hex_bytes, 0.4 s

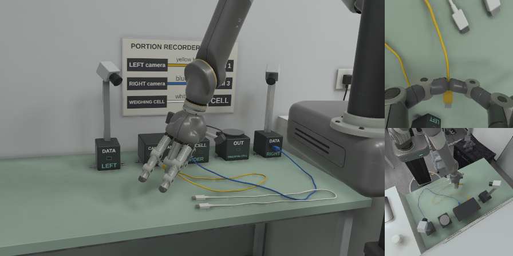R -34 369 950, -25 97 7, -41 -4 -91, 0, tips 0 -12 158, 30 121 160, 0 9 160, -30 117 163. Camera 1225, 1 25 97, 100 -4 0

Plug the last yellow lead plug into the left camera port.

47490D94699187ECB7FFF800800800800800800800800800800800800
